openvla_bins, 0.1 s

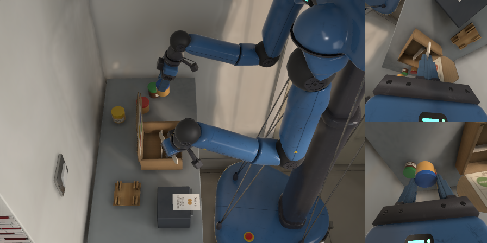R -79 -150 1669, -32 58 75, 2 79 -61, 51. L -35 100 1441, -22 32 92, -88 35 -33, 2. Base. Camera 1370, 0 -61 -79

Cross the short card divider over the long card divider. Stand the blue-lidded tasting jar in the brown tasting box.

128 128 128 128 128 128 117 127 120 139 126 114 102 0 128 128 128
